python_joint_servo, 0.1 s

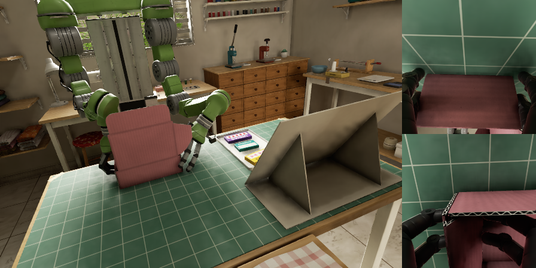R joints -22 -18 61 65 127 139 53, 444 -50 16, 0 0 -100, -9 100 0, 32, tips 18 -24 131, 18 24 131, -18 24 131, -18 -24 130. L joints 21 -2 20 91 164 152 -61, 451 160 25, 6 -69 -72, 100 9 -1, 126, tips 18 75 145, 18 -70 147, -18 -76 145, -18 77 145. Torso joints 735. Base. Camera 1206 88 453, -89 19 -41, 25 96 -9
right.servo_j([-0.384, -0.309, 1.071, 1.133, 2.209, 2.431, 0.931])
right.gripper.move(0.032)
right.move_thumb(0.018, -0.024, 0.131)
right.move_index(0.018, 0.024, 0.131)
right.move_middle(-0.018, 0.024, 0.131)
right.move_ring(-0.018, -0.024, 0.130)
left.servo_j([0.362, -0.038, 0.349, 1.582, 2.855, 2.646, -1.057])
left.gripper.move(0.126)
left.move_thumb(0.018, 0.075, 0.145)
left.move_index(0.018, -0.070, 0.147)
left.move_middle(-0.018, -0.076, 0.145)
left.move_ring(-0.018, 0.077, 0.145)
torso.move(0.735)
base.move(0.000, 0.000, 0.000)

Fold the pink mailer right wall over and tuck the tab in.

right.servo_j([-0.378, -0.302, 1.067, 1.128, 2.212, 2.428, 0.928])
right.gripper.move(0.029)
right.move_thumb(0.018, -0.023, 0.131)
right.move_index(0.018, 0.023, 0.130)
right.move_middle(-0.018, 0.023, 0.131)
right.move_ring(-0.018, -0.022, 0.130)
left.servo_j([0.361, 0.014, 0.242, 1.642, 2.878, 2.636, -1.051])
left.gripper.move(0.115)
left.move_index(0.018, -0.066, 0.149)
left.move_middle(-0.018, -0.069, 0.147)
left.move_ring(-0.018, 0.068, 0.148)
